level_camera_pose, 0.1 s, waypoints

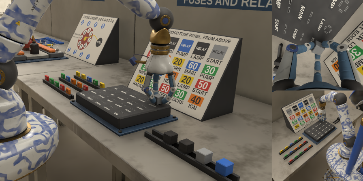R 81 313 933, 1 100 2, 81 -2 59, 24, tips 0 -18 144, 19 10 145, -18 10 145. Base. Camera 1258, 1 29 96, 100 -3 0
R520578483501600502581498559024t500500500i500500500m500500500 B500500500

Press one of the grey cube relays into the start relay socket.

R520581483501600502581498559010t500517491i472485482m528484481
